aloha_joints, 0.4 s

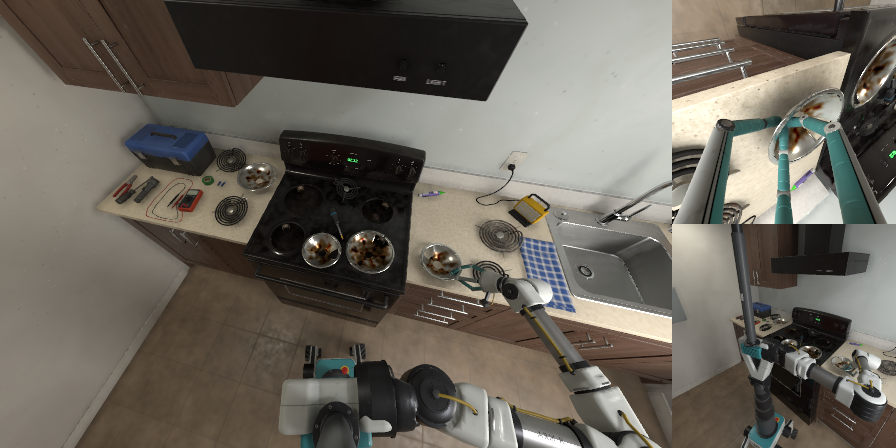R joints 87 112 -94 121 108 -49 -35, 422 -518 36, 51 35 -79, 65 45 62, 0, tips 0 -10 198, 4 2 199, -5 2 198. Torso joints 360. Base. Head -1 56. Camera 72 -14 959, 56 -1 -83, -2 -100 -1
[1.522, 1.958, -1.634, 2.107, 1.879, -0.853, -0.605, 0.00, 0.000, -0.010, 0.198, 0.004, 0.002, 0.199, -0.005, 0.002, 0.198, 0.360, 0.000, 0.000, 0.000, -0.020, 0.978]

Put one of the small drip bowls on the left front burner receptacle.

[1.563, 1.977, -1.501, 2.121, 1.920, -1.000, -0.549, 0.02, 0.000, 0.001, 0.194, -0.011, -0.006, 0.192, 0.010, -0.005, 0.192, 0.359, 0.000, 0.000, 0.000, -0.022, 0.978]
